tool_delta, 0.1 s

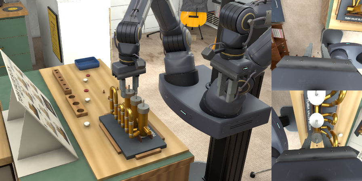R -20 575 1031, 0 100 0, -86 0 -51, 38. L 259 459 813, 0 100 0, -44 0 90, 29. Base. Camera 1583, 0 48 88, 100 -1 0

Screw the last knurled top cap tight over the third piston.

R500499500500500556493 L500500500500500500500
